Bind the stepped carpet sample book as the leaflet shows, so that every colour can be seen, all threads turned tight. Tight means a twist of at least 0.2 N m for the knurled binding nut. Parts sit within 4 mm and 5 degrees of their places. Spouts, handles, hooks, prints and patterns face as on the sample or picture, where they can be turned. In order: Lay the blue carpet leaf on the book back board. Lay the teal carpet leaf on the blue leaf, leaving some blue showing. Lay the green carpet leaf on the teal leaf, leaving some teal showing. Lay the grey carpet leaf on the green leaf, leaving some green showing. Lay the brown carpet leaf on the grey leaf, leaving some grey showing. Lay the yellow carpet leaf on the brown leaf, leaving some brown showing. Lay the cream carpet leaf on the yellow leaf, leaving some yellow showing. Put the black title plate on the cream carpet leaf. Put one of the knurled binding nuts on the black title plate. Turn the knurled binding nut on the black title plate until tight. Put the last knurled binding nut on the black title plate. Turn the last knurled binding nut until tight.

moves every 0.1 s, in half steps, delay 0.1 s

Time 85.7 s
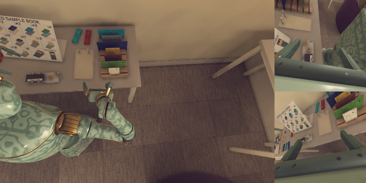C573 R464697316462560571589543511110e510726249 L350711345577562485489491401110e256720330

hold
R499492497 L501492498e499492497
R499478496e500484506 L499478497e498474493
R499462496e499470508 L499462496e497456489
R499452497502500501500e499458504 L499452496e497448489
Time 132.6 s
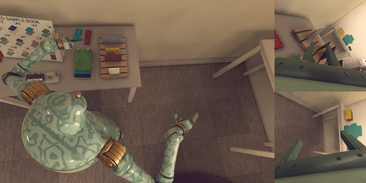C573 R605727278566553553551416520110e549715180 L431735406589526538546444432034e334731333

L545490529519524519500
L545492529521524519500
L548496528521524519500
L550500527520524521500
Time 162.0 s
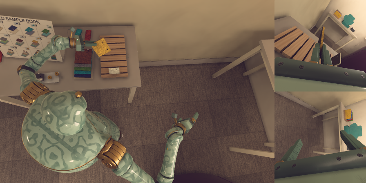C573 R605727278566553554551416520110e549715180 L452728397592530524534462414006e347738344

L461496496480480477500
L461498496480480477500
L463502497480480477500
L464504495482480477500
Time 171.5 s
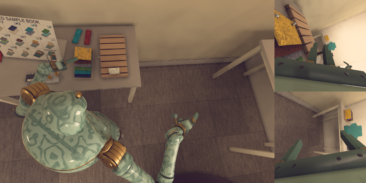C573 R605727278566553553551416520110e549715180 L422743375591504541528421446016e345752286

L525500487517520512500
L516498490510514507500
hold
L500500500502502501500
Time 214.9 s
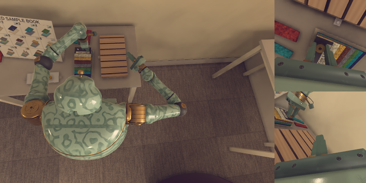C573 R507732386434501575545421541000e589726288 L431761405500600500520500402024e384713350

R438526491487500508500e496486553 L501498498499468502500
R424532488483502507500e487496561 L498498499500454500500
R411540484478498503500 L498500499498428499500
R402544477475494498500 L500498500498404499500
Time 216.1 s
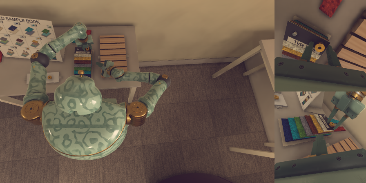C573 R450753374424539552524443578000e562722335 L431761405500600500592500540038e382706352

R411528476473486485500 L501500498497394501500
R431538480476490488500 L501498498500394500500
R462544488485494493500 L501498498500392500500
R489540494 L501498498498392499500
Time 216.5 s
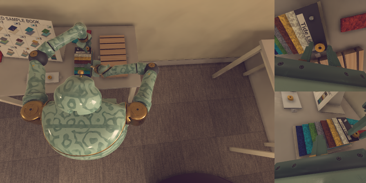C573 R431760370425556535510457590000e543713348 L431761405500600500535500594038e382702352

R501524498 L501500498498394499500
R503506499 L500498500498394499500
L501498498498392499500
L501498498497394501500
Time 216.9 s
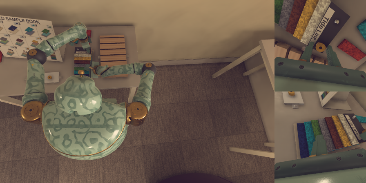C573 R430765369425557533509459591000e540716348 L431761405500600500456500590038e382698352

L501498498497394501500
L500500500500392500500
L501500498500394500500e504474501
L499498497498394499500
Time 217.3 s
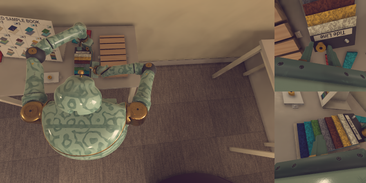C573 R430765370425557533509459591000e541716348 L431761405500600500408500540038e382694353

L501498498498394499500
L500498500498394499500
L500498500498392499500
L501498498499392502500
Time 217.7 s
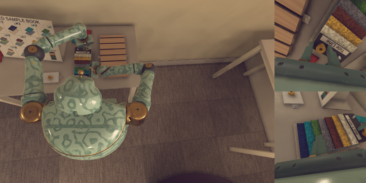C573 R430765370425557533509459591000e541716348 L431761405500600500412500452038e384689353

L501500498499394502500
L501498498500394500500e511472499
L500498500500394500500
L500498500498406499500
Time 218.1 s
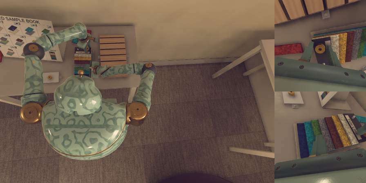C573 R430765370425557533509459591000e541716348 L431761405500600500474500403038e386684353

L501500498498446499500
L501500498500484500500
hold
L498498499
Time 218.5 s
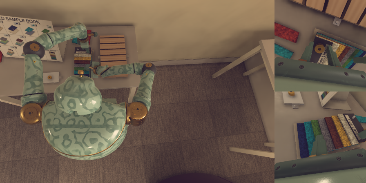C573 R430765370425557533509459591000e540716348 L431761405500600500518500402038e387682353

L498498499500500500462
L498496499
L500496500500514500500
R501500498 L500496500502556501500
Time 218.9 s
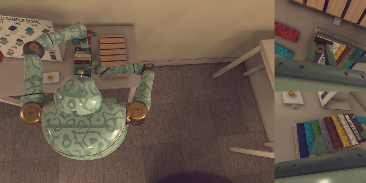C573 R430765370425557533509459591000e541716348 L431761405500600500518500402024e387682353

R501502498 L500496500503594499500
L500496500501608498500
L500496500503610499500e489518501
L501496498503610499500
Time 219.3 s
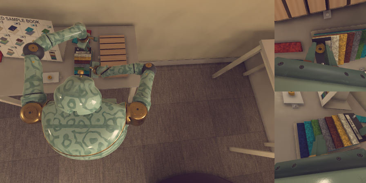C573 R430766369425557533509459591000e541716348 L431761405500600500460500408024e385686353

L501496498502612501500
L500496500502612501500
L500496500503610499500
R498500499 L500496500503610499500
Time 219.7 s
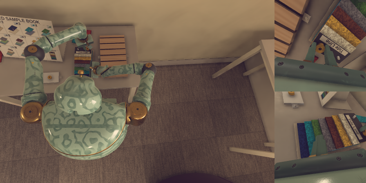C573 R430766370425557533509459591000e541716348 L431761405499600500405499469024e383691353

L501496498503610499500e496514501
L501496498500610500500
L501496498500610500500
L501496498503612499500
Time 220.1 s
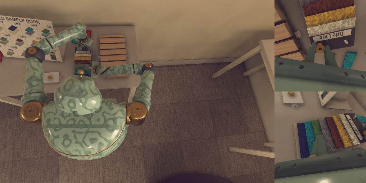C573 R430766370425557533509459591000e540716348 L431761405500600500413500549024e382695353

R501498498 L501496498503612499500
L501496498502610501500
L501496498502610501500
L501496498503610499500
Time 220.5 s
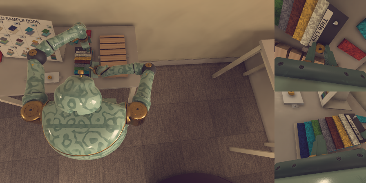C573 R430766370425557533509459591000e540716348 L431761405500600500477500597024e382700352

L500496500503610499500e501512498
L498498499502610501500
L501496498502612501500
L501496498503612499500
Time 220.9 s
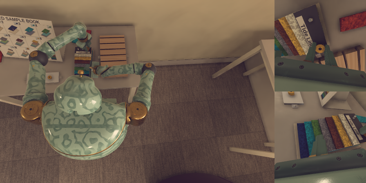C573 R430766370425557533509459591000e540716348 L431761405500600499557501582024e382703352

L501496498503610499500
L501496498503610499500
L501498498503610499500
L501498498503610499500
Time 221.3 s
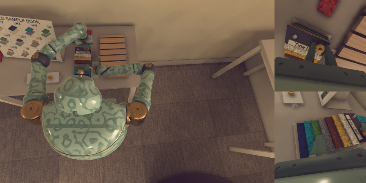C573 R430766370425557533509459591000e540716348 L431761405500600500599501513024e383708351

L499496497503610499500
L499496497501612498500e501508498
L498496499500612500500
L501498498502610501500
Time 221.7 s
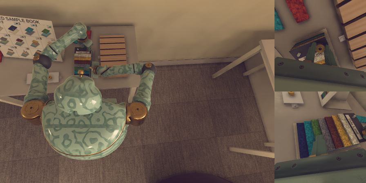C573 R430766370425557533509459591000e540716348 L431761405500600500576500435024e383711351

L501496498503596499500
L501496498501556498500
hold
L500496500500502500500
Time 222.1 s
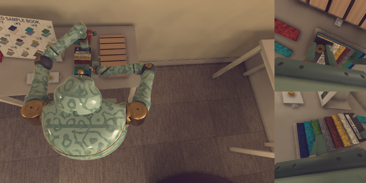C573 R430766370425557533509459591000e540716348 L431761405500600500521500402024e384713350

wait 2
L501496498
L501496498500500500514
L501496498500484500500
R501500498 L501496498500462500500
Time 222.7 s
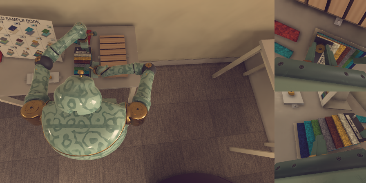C573 R430766370425557533509459591000e540716348 L431761405500600500520500402024e385713350

L501496498500434500500
R501500498 L501496498498408499500
R501500498 L501498498498396499500
R500502500 L499498497498394499500
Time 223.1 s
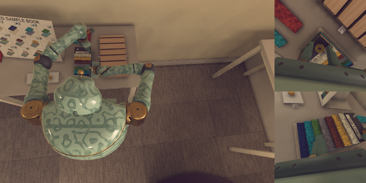C573 R430766369425557533509459591000e540716348 L431761405500600500562500422038e384712351

L499500497498394499500
L501500498497392501500
L501498498497392501500
L500498500500394500500
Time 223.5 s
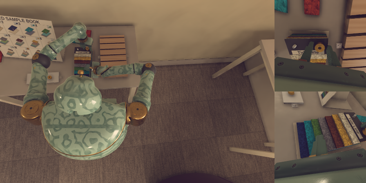C573 R430766370425557533509459591000e540716348 L431761405500600500600500491038e383709351

L500498500500394500500
L501498498498392499500
L501498498498392499500e498476506
L500498500497394501500
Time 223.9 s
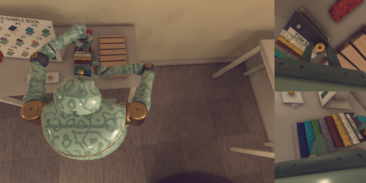C573 R430766370425557533509459591000e540716348 L431761405500600500575500566038e382705352

L500500500497394501500
L501500498498394499500
L501498498500394500500
L499498497500392500500
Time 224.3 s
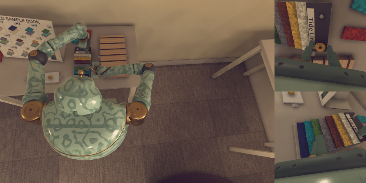C573 R430766370425557533509459591000e540716348 L431761405500600500505500600038e382701352

L501498498498392499500
L501498498498394499500
L500498500498394499500
L501500498498394499500e502474501
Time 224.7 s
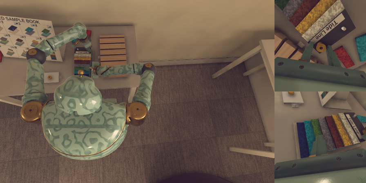C573 R430766370425557533509459591000e540716348 L431761405500600500431500572038e382697352

L501500498498392499500
L501498498497394501500
L500498500497394501500
L500498500500394500500
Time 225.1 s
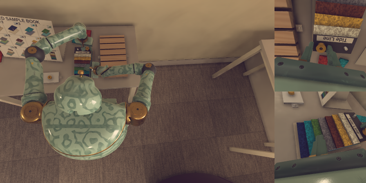C573 R430766370425557533509459591000e540716348 L431761405500600500400500500038e383692353

L499498497500392500500
L499498497498392499500
L501500498498394499500
L500500500500394500500e512476502
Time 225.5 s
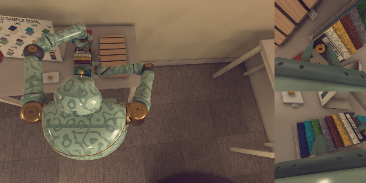C573 R430766370425557533509459591000e540716348 L431761405500600500431500428038e384688353

L500498500500394500500
L501496498500394500500
L501498498498426499500
L500500500498468499500
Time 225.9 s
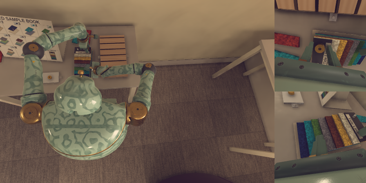C573 R430766370425557533509459591000e540716348 L431761405500600500504500400038e386683353

hold
hold
L501498498502502501462
hold
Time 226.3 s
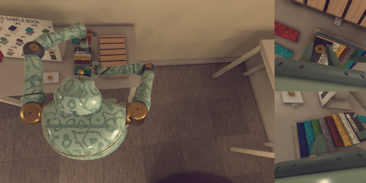C573 R430766370425557533509459591000e540716348 L431761405500600500518500402038e387683353

hold
R501500498
L499498497500502500500
L499498497500534500500
L499498497500578500500
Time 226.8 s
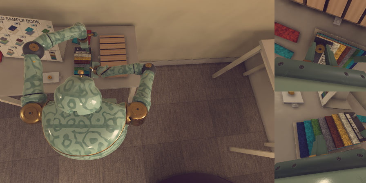C573 R430766370425557533509459591000e540716348 L431761405500600500514500401026e386682353

R499500497 L498498499500602500500e492516499
L500498500502608501500
L500498500503610499500
R500500500 L500498500503612499500
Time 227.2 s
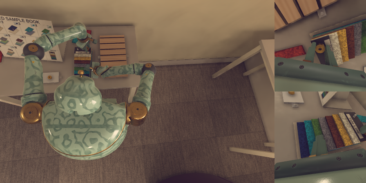C573 R430766369425557533509459591000e540717348 L431761405499600500442500418026e385686353

L500498500503610499500
L502498501501610498500
L502498501501610498500
L502498501503610499500e496516499
